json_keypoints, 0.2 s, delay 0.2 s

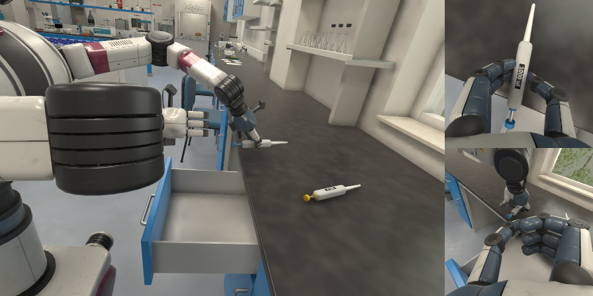R 548 168 1010, 77 61 -19, 64 -72 28, 0, tips 0 0 145, 23 11 108, 0 11 108, -23 11 108. L 741 307 896, 52 18 -84, 33 -95 0, 17, tips 0 19 144, 23 -14 146, 0 -16 147, -23 -89 140. Camera 541 -482 1257, 9 89 -44, 99 -6 9
{"right": {"points": [455.4, 95.1, 1033.8, 541.5, 175.1, 1007.6, 554.2, 160.7, 1013.3], "thumb": [0.0, -0.1, 144.9], "index": [23.0, 11.1, 108.0], "middle": [0.0, 11.0, 108.3], "ring": [-23.0, 11.1, 108.0]}, "left": {"points": [679.3, 285.8, 996.6, 747.4, 289.5, 896.1, 735.2, 324.9, 896.1], "thumb": [0.0, 18.8, 144.1], "index": [23.0, -13.8, 145.9], "middle": [0.0, -16.4, 146.7], "ring": [-23.0, -89.2, 139.9]}}

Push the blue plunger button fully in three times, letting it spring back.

{"right": {"points": [467.8, 103.9, 1011.8, 562.1, 174.1, 985.7, 573.2, 158.4, 991.3], "thumb": [0.0, -0.7, 144.3], "index": [23.0, 11.2, 108.3], "middle": [0.0, 11.0, 108.4], "ring": [-23.0, 11.2, 108.3]}, "left": {"points": [671.0, 227.9, 1042.7, 737.7, 229.3, 942.3, 733.3, 251.7, 942.3], "thumb": [0.0, -10.5, 128.7], "index": [23.0, 7.7, 135.3], "middle": [0.0, 11.1, 133.2], "ring": [-23.0, -87.9, 140.5]}}
